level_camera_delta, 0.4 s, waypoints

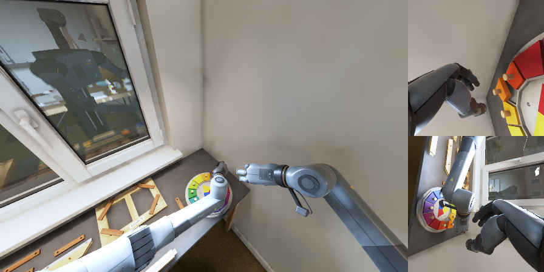R 185 461 320, 6 76 64, -99 -1 11, 43, tips 17 17 123, 26 77 125, 6 77 124, -13 41 66. L 66 663 501, -43 64 63, -74 15 -66, 43, tips 17 -17 124, 26 -76 124, 6 -76 125, -13 -40 66. Base. Camera 770, 0 63 78, 100 0 0

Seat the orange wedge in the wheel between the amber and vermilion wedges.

R500500500500500500499t500500500i500500500r500500500 L498513503472545496499t500500500i500501500m500500500r500500500
